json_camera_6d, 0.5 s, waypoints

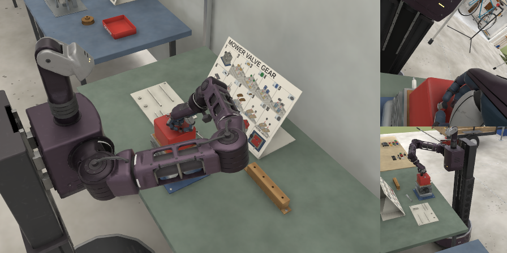R -30 14 1226, -1 71 71, -99 -11 10, 8, tips 14 25 90, 15 54 92, 5 37 62, -8 34 55, -18 33 50. Base. Camera 1080, 1 -71 -70
{"arm": {"position": [-0.030, 0.014, 1.226], "rotation": [-0.152, 0.698, -0.700, -0.988, -0.112, 0.103], "gripper": 0.008, "thumb": [0.014, 0.025, 0.090], "index": [0.015, 0.054, 0.092], "middle": [0.005, 0.037, 0.062], "ring": [-0.008, 0.034, 0.055], "little": [-0.018, 0.033, 0.050]}, "base": [0.000, 0.000, 0.000]}

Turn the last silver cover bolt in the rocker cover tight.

{"arm": {"position": [-0.031, 0.014, 1.225], "rotation": [0.025, 0.699, -0.715, -1.000, 0.014, -0.021], "gripper": 0.008, "thumb": [0.014, 0.024, 0.090], "index": [0.014, 0.054, 0.092], "middle": [0.005, 0.037, 0.062], "ring": [-0.008, 0.034, 0.055], "little": [-0.017, 0.033, 0.050]}, "base": [0.000, 0.000, 0.000]}
